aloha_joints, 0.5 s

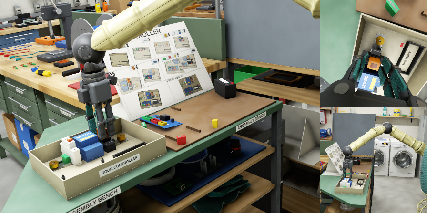R joints 122 3 42 73 -41 -64 -44, 864 72 68, 1 0 -100, -100 4 -1, 40. Torso joints 542. Camera -14 570 487, 72 -59 -35, -66 -75 -10
[2.127, 0.046, 0.737, 1.274, -0.713, -1.119, -0.760, 0.36, 0.542]

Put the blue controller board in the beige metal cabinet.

[2.185, 0.076, 0.737, 1.321, -0.725, -1.084, -0.679, 0.36, 0.541]
